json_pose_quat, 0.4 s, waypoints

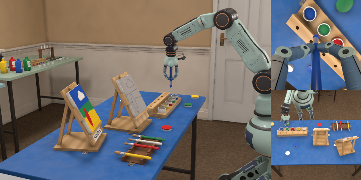R 448 -315 180, 0 -23 -97, 1 97 -23, 6, tips 0 -11 145, 10 5 145, -9 5 145. Base. Camera 427 1634 608, 12 -96 -25, -99 -12 -1
{"arm": {"position": [0.448, -0.315, 0.180], "rotation": [0.001, 0.004, 0.993, -0.118], "gripper": 0.006, "thumb": [0.000, -0.011, 0.145], "index": [0.010, 0.005, 0.145], "middle": [-0.009, 0.005, 0.145]}, "base": [0.000, 0.000, 0.000]}

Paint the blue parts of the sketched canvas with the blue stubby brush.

{"arm": {"position": [0.465, -0.266, 0.206], "rotation": [0.026, -0.109, 0.974, -0.199], "gripper": 0.011, "thumb": [0.000, 0.008, 0.133], "index": [-0.014, -0.009, 0.126], "middle": [0.014, -0.008, 0.126]}}
